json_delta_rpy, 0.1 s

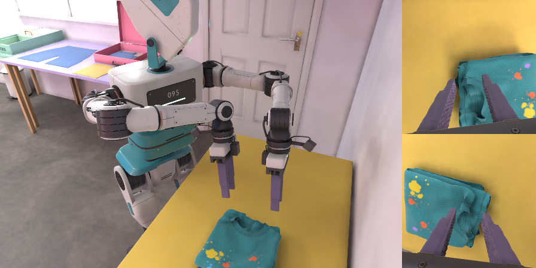R 476 -18 165, 28 -8 -96, -49 84 -22, 46. L 605 61 165, 22 -13 -97, 48 -85 22, 46. Base. Camera 967 -491 811, -67 50 -54, 61 80 -1

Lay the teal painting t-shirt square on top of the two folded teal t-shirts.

{"right": {"position": {"x": -1.1, "y": -1.9, "z": 6.8}, "rotation": {"roll": -1.0, "pitch": -1.0, "yaw": -0.3}}, "left": {"position": {"x": -0.3, "y": -0.3, "z": 7.0}, "rotation": {"roll": -1.3, "pitch": -1.0, "yaw": 0.1}}}
